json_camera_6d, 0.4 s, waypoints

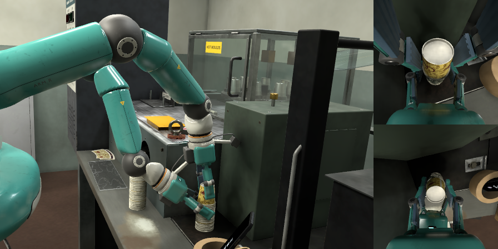R 52 176 961, 11 96 25, 25 21 -94, 48. L 54 230 974, 80 56 22, 11 22 -97, 55. Camera 486, 6 -98 -21
{"right": {"position": [0.052, 0.176, 0.961], "rotation": [0.962, -0.168, 0.216, 0.249, 0.214, -0.945], "gripper": 0.048}, "left": {"position": [0.054, 0.230, 0.974], "rotation": [0.588, -0.801, -0.113, 0.113, 0.220, -0.969], "gripper": 0.055}}

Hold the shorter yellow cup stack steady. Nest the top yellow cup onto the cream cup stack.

{"right": {"position": [0.053, 0.175, 0.961], "rotation": [0.963, -0.161, 0.217, 0.249, 0.220, -0.943], "gripper": 0.042}, "left": {"position": [0.054, 0.231, 0.973], "rotation": [0.590, -0.800, -0.110, 0.113, 0.217, -0.970], "gripper": 0.046}}
